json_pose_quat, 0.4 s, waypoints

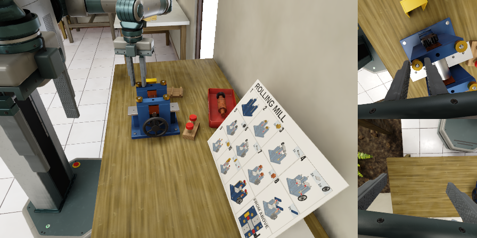R 368 -477 1139, 0 0 -100, 0 100 0, 128. L 426 -3 980, 0 0 -100, 99 -12 0, 31. Base. Camera 593 -789 1424, -1 79 -62, 100 2 0
{"right": {"position": [0.368, -0.477, 1.139], "rotation": [0.001, 0.001, -1.000, -0.001], "gripper": 0.128}, "left": {"position": [0.426, -0.003, 0.980], "rotation": [0.001, 0.747, 0.665, -0.001], "gripper": 0.031}, "base": [0.000, 0.000, 0.000]}

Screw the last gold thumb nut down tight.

{"left": {"position": [0.425, -0.003, 0.979], "rotation": [0.000, 0.316, 0.949, 0.000]}}
